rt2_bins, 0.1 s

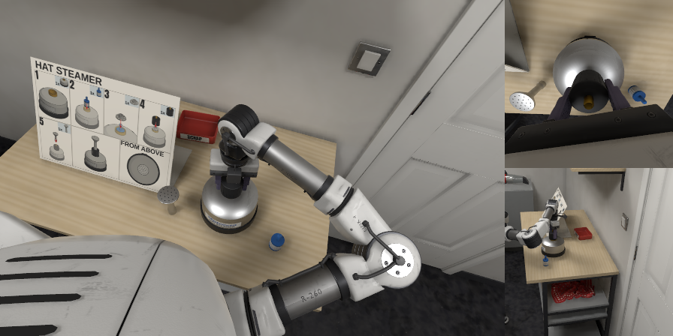R 576 96 936, 0 0 -100, 46 -89 0, 57. Base. Camera 223 -55 1548, 57 17 -81, 44 -89 12

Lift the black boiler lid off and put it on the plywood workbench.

0 128 128 130 128 128 133 158 128 128 128
